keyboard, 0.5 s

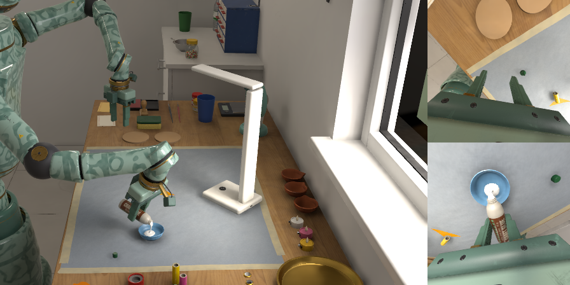R -171 826 1317, -32 92 21, -55 0 -83, 29. L -291 761 1814, -1 100 1, 78 1 -62, 50. Camera 880, 2 42 91, 100 -5 0

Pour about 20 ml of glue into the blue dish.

R> x6
